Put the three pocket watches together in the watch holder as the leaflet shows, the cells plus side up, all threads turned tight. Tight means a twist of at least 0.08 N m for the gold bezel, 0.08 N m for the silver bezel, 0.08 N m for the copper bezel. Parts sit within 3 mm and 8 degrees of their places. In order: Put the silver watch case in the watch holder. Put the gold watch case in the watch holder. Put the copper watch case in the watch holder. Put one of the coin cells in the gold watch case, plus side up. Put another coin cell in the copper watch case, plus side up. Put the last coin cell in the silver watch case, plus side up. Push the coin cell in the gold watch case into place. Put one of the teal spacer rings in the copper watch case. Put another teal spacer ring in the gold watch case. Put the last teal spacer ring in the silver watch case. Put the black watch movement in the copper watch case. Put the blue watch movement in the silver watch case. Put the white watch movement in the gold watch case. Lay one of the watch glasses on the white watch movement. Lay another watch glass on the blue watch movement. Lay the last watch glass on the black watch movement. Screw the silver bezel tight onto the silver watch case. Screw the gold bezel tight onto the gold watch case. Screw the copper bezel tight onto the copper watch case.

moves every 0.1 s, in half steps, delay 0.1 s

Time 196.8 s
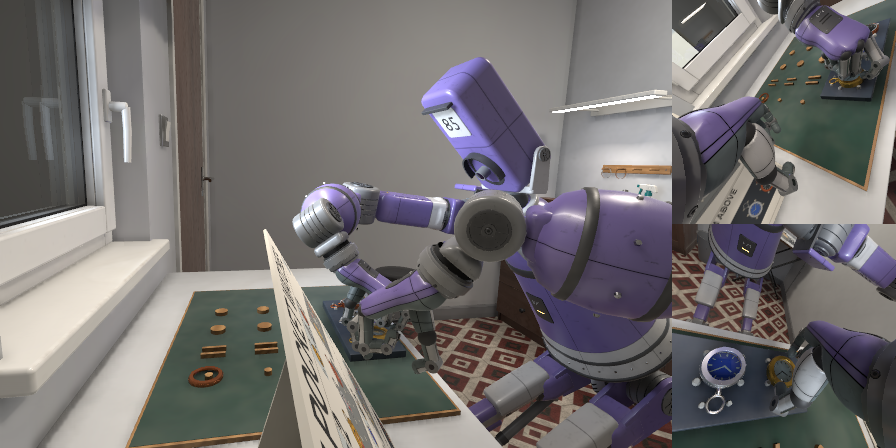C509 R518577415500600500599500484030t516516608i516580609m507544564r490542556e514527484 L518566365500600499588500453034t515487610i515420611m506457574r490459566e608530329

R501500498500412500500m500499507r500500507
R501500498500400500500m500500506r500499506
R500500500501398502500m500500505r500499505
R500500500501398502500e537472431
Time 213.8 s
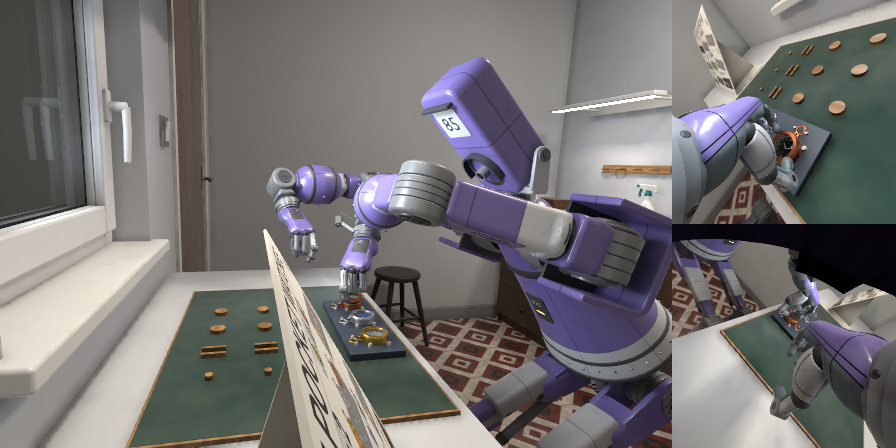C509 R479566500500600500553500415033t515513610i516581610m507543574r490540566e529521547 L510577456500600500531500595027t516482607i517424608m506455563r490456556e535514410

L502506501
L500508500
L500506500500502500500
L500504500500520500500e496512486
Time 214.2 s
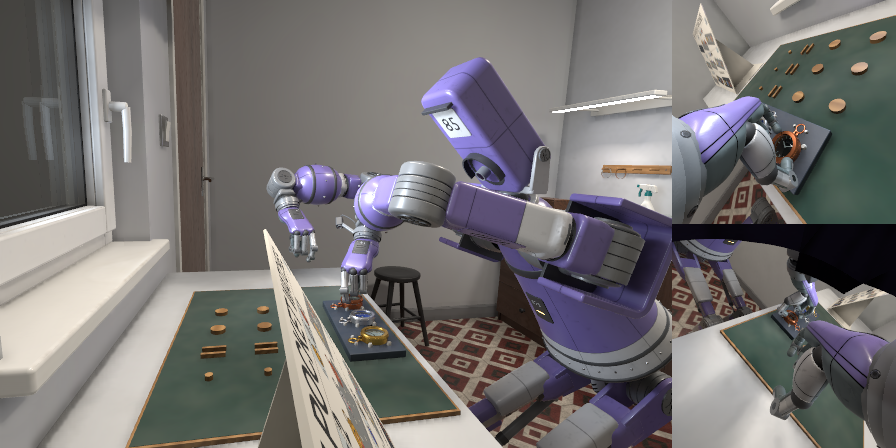C509 R479566500500600500553500415033t515513610i516581610m507543574r490540566e529521547 L510578456500600500531500595027t516482607i517424608m506455563r490456556e535515411

L501502498500544500500
L501502498500572500500
L499502498500592500500
L499500498501604498500
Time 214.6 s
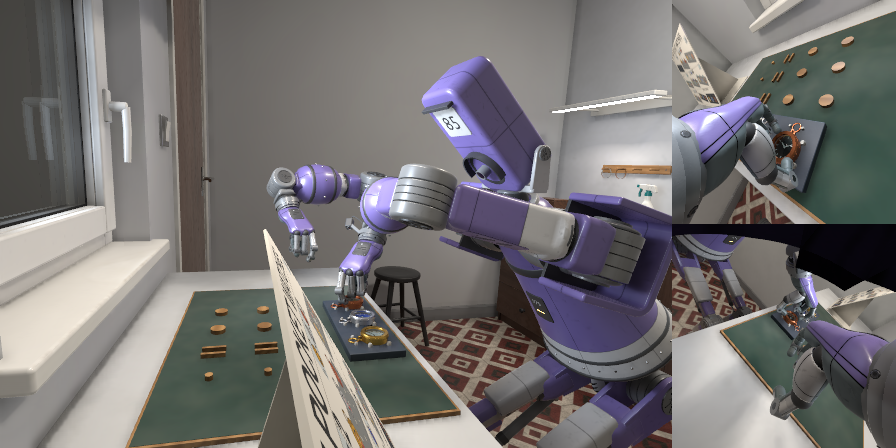C509 R479566500500600500553500415033t515513610i516581610m507543574r490540566e529521547 L510579456500600500557500582027t516482607i517424608m506455563r490456556e535515405

L499500498501606498500
L499502498502606501500e520502402
L499502498502604501500
L499500498501606498500e531514401
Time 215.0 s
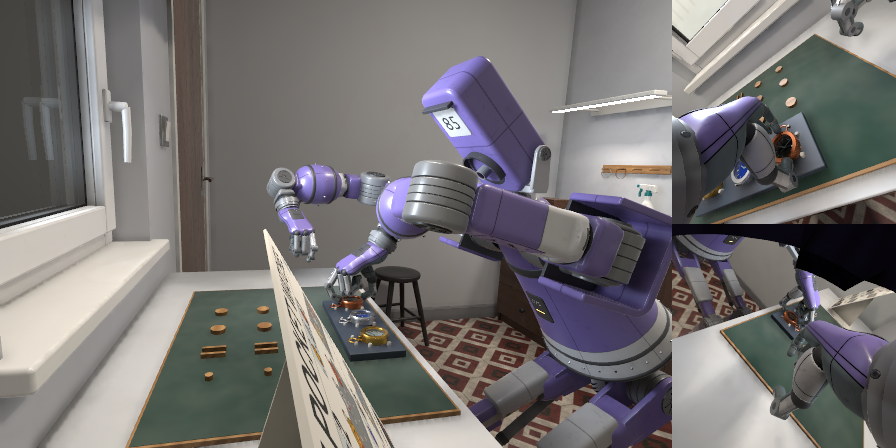C509 R479566500500600500553500415033t515513610i516581610m507543574r490540566e529521547 L510579456500600500598500522027t516482607i517424608m506455563r490456556e537514388

L496502499501606498500t502491498i501509497
L496502499500604500500e531518423
L496502499502598501500
L496500501502592499500
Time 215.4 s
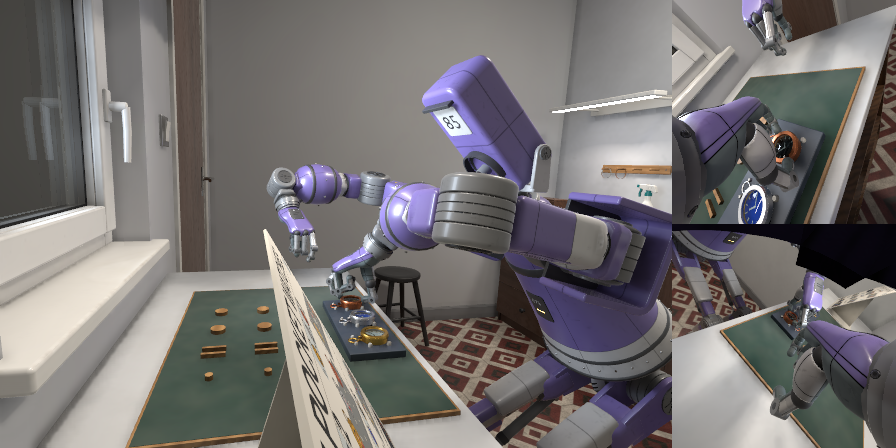C509 R479566500500600500553500415033t515513610i516581610m507543574r490540566e529521547 L510579456500600499586500449027t517482607i517424608m506455563r490456556e544518370

L496500501501588498500
L496500501501586498500
L498500501501586498500
L498500501501592498500t498491498
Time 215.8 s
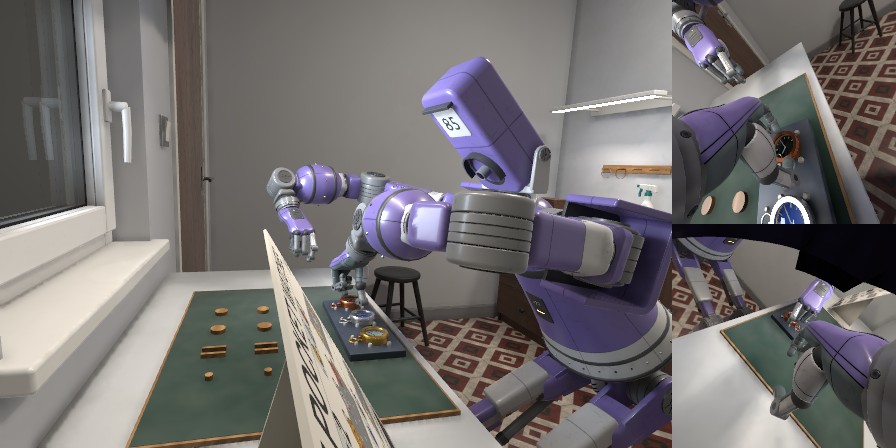C509 R479566500500600500553500415033t515513610i516581610m507543574r490540566e529521547 L509579456500600499539499408027t518482607i517424608m506455563r490456556e545523365

L498500501501598498500
L497500503501604498500
L497500503501606498500
L499500504501606498500e464514594
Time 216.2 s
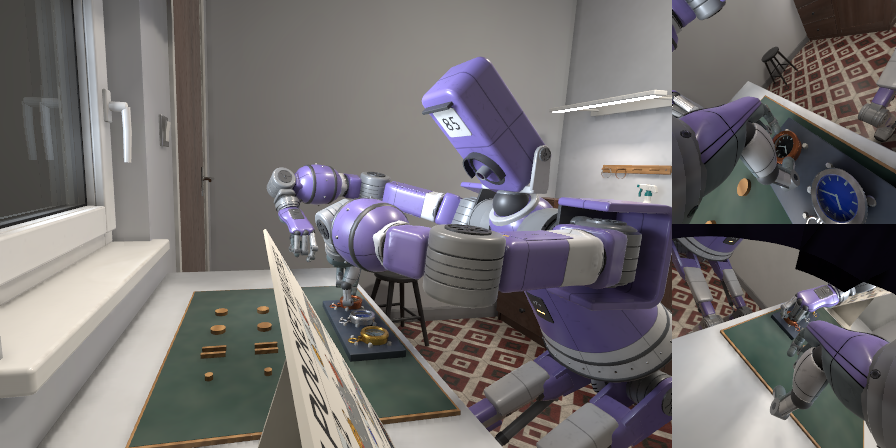C509 R479566500500600500553500415033t515513610i516581610m507543574r490540566e529521547 L509579456499600500463499407027t518482607i517424608m506455563r490456556e538536377

L499500504501606498500
L499500504499608498500
L501500504499606498500e483480610
L501500504498604499500e488460605
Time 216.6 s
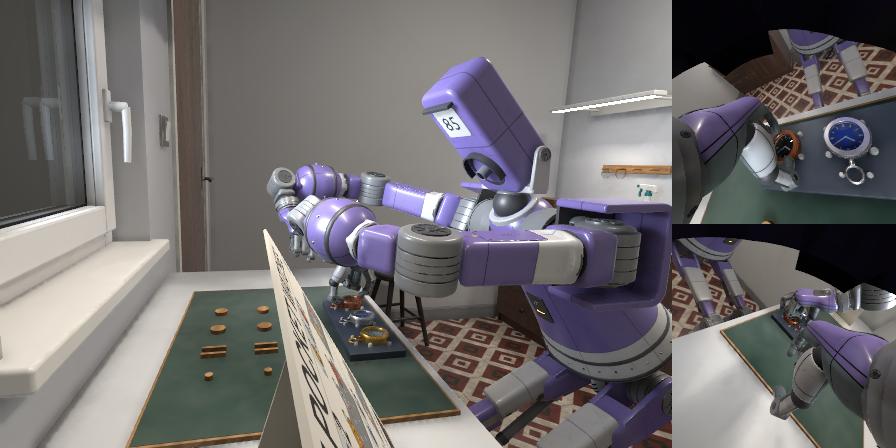C509 R479566500500600500553500415033t515513610i516581610m507543574r490540566e529521547 L509579456499600501414500449027t518482607i517424608m506455563r490456556e533537392

L501500504498586499500
L501500504498564499500e500484558
L501500504498534499500
L499500504498514499500
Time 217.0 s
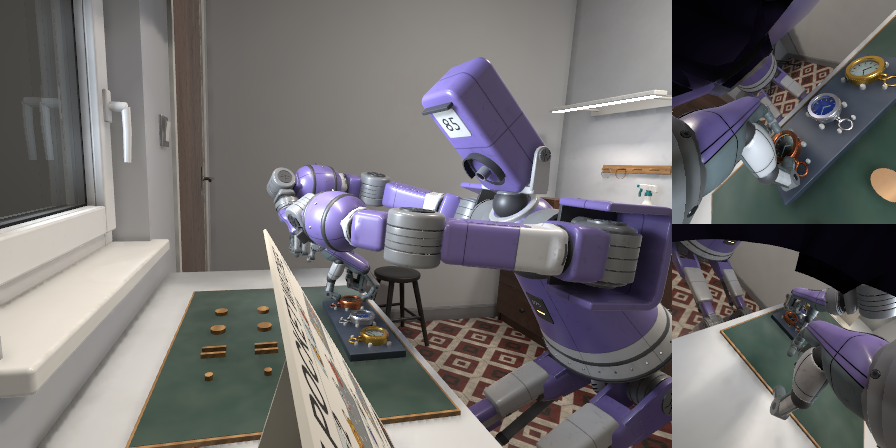C509 R479566500500600500553500415033t515513610i516581610m507543574r490540566e529521547 L509579456500600501400500508027t518482607i517424608m506455563r490456556e532532408

hold
hold
L501498504t498494499i501508498
Lt499498500i500503500
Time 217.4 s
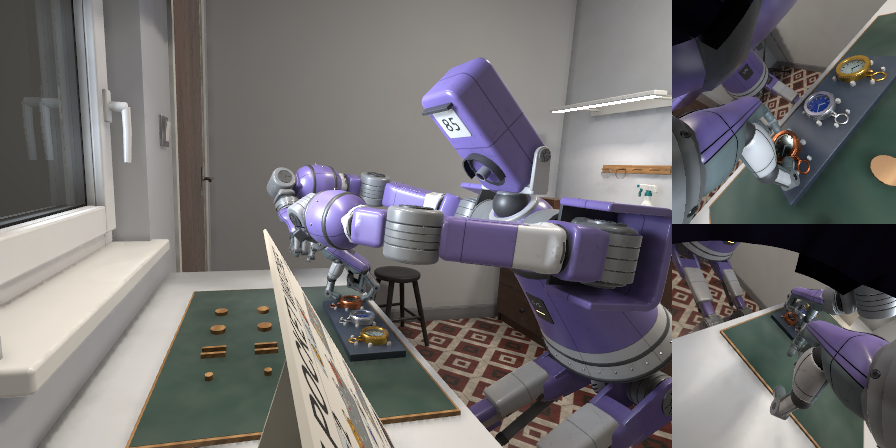C509 R479566500500600500553500415033t515513610i516581610m507543574r490540566e529521547 L509579456500600500401500515027t518481607i517423608m506455563r490456556e532531410

L501496504t500501500i500499500
L499494502500496500500
L501494498500478500500t499503501i499498501
L501494496500454500500t499503502i499497503
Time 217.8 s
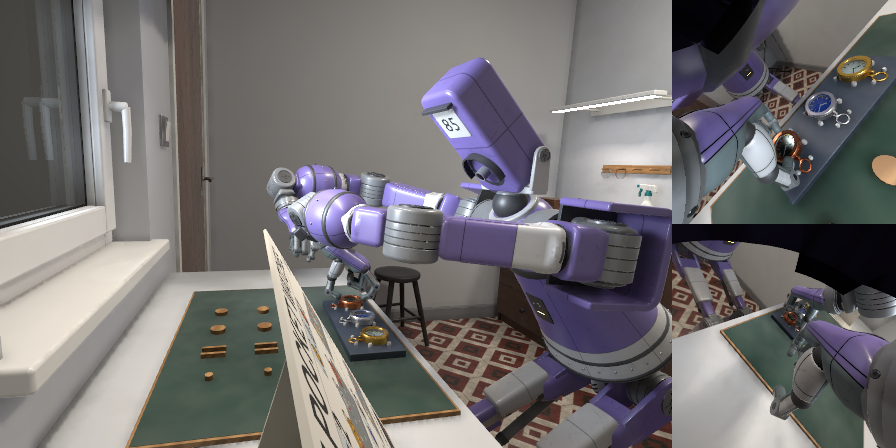C509 R479566500500600500553500415033t515513610i516581610m507543574r490540566e529521547 L509578457499600500401499512028t518482607i517422608m506455563r490456556e532531409

L501498496501426498500t499504502m500501504r500502503e502502436
L501500498501406498500t499503501m500500506r500503506
L501500498500394500500t499502500m500500506r500503507e513500398
L502498499500392500500t499501500m500500506r500501506
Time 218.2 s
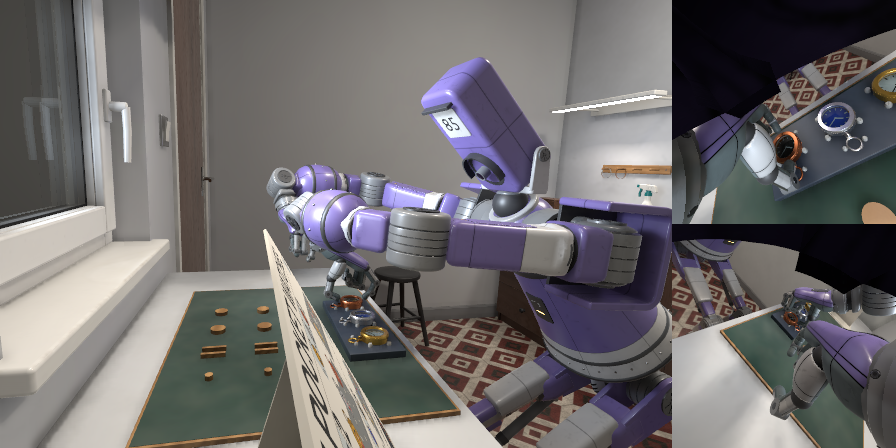C509 R479566500500600500553500415033t515513610i516581610m507543574r490540566e529521547 L510578456500600500409499458033t516486609i516420611m506456568r490459561e533531392

L502498501502392499500m500501505e531486394
L500498500502392499500t499500500r500500502
L500500500500392500500m500500502
L500500500502394501500r500500501e540448433
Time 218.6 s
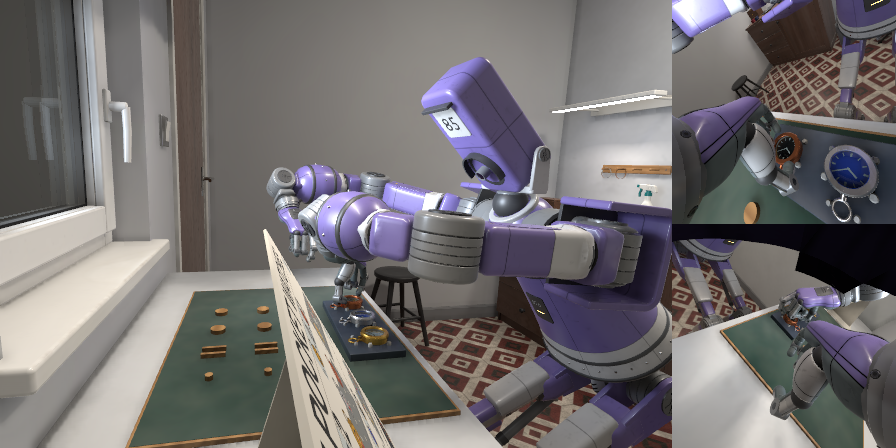C509 R479566500500600500553500415033t515513610i516581610m507543574r490540566e529521547 L510577456500600499455499411033t516487609i516420611m506457573r490460565e538529377

L502498501502404501500
L502498501502412501500e534410483
L500500500502418501500e533392509
L500500500502424501500e526404524
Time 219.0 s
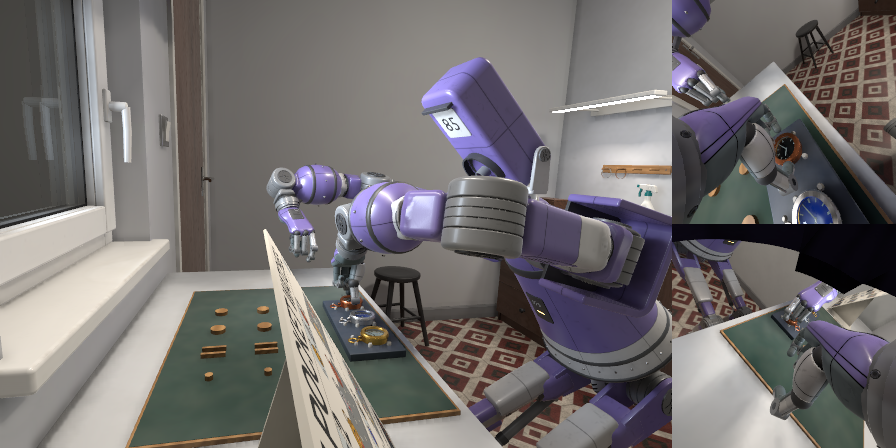C509 R479566500500600500553500415033t515513610i516581610m507543574r490540566e529521547 L510577456500600499523499403033t515487609i516420611m506456574r490460566e545516368

L502500501501432498500e513448520
L502502501501428498500e497494512
L498500499500416500500e479534507
L498498501499404502500e467544520
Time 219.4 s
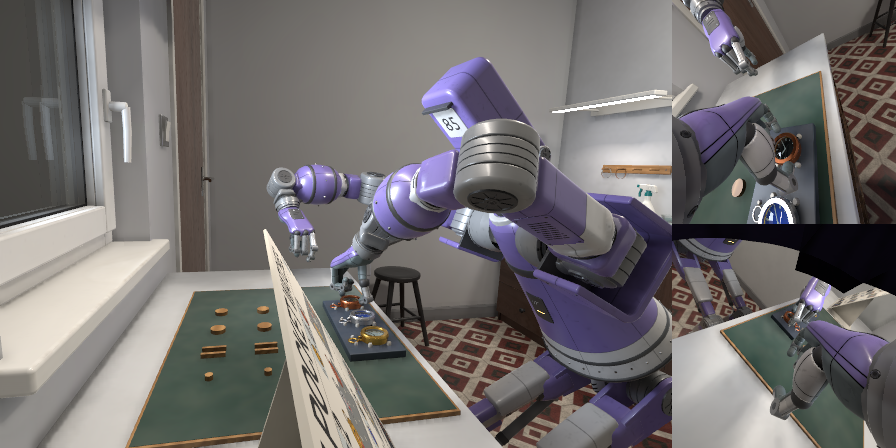C509 R479566500500600500553500415033t515513610i516581610m507543574r490540566e529521547 L510578456501600499573499432033t515487609i516420611m506456574r490460566e547506372

L498498501501396502500
L498498501499394502500e463510577
L498498501500392500500
L499500502500396500500
